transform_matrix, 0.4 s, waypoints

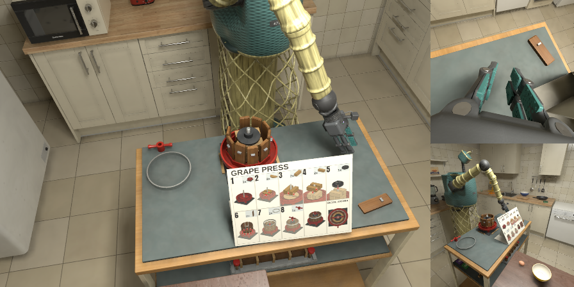R 724 114 987, 37 39 -84, 73 -68 0, 29. Base. Camera 1508 -527 2110, -64 10 -76, 24 97 -8
matrix: 0.575 0.730 0.370 0.724 0.614 -0.684 0.393 0.114 0.540 0.001 -0.842 0.987; gripper: 0.029
base: 0.000 0.000 0.000

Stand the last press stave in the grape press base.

matrix: 0.346 0.931 0.121 0.786 0.882 -0.366 0.296 0.147 0.320 0.004 -0.947 0.965
